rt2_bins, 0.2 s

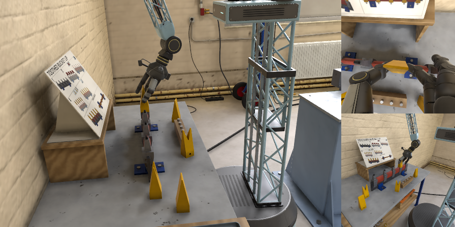R 535 130 198, 49 14 -86, 14 -99 -9, 36, tips 0 -31 175, 30 95 176, 0 28 178, -30 97 176. Camera 425 1503 660, -1 -93 -37, -100 2 -4

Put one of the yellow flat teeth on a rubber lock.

0 129 128 126 128 128 128 220 128 124 131 128 128 128 128 135 133 128 128 128
